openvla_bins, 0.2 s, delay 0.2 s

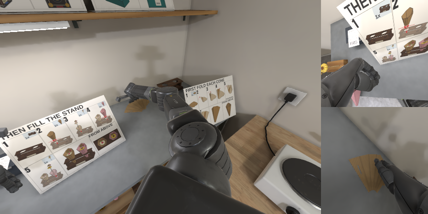R -172 4 936, 30 77 56, -37 -45 81, 30, tips 55 104 74, 26 143 97, 4 154 102, -18 145 97, -40 123 85. L -499 275 412, 48 81 34, 74 -17 -65, 0, tips 15 -42 124, 24 -50 125, 6 -50 125, -10 -41 60, -22 -40 54. Base. Head -65 40. Camera 640, 0 -77 -64

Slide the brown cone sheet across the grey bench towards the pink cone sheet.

128 128 128 128 128 128 79 128 128 128 128 128 128 128 128 128 128 128 128 128 128 128 128 128 128 128 128 128 0 128 128 128 128 128 128 128 128 128 128 128 128 128 128 128 128 128 128 128 128
